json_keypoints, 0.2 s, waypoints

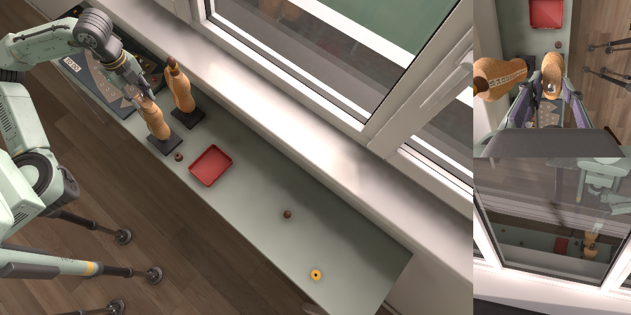R 578 47 273, 5 -15 -99, -100 -8 -4, 36. Base. Camera 435 -530 1006, 26 30 -92, 72 -70 -2
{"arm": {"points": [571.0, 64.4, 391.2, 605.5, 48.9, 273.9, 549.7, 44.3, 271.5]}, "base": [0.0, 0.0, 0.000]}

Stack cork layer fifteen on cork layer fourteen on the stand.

{"arm": {"points": [570.8, 64.5, 390.4, 603.4, 48.8, 273.0, 551.3, 44.5, 270.8]}, "base": [0.0, -0.1, 0.000]}
